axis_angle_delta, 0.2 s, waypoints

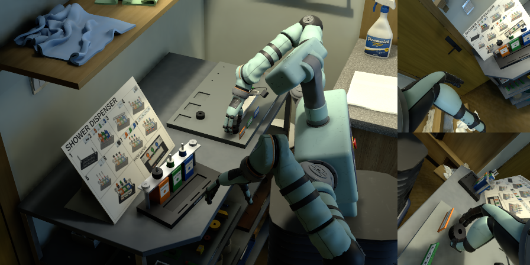R 355 -271 40, 0 0 -100, 52 86 0, 37, tips 13 15 104, 20 64 105, 6 64 105. L 302 383 315, 0 0 -100, -100 0 0, 81, tips 13 10 103, 18 -89 104, 3 -90 105. Base. Camera 203 1411 1329, 13 -78 -61, -99 -15 -2

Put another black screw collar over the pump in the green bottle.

right position: 0.0 0.0 -0.5; gripper: 2.8; thumb: 0.0 0.4 0.0; index: 0.0 -0.5 0.0; middle: 0.0 -0.5 0.0
left position: 0.0 0.0 0.0
base: 0.0 0.0 0.0
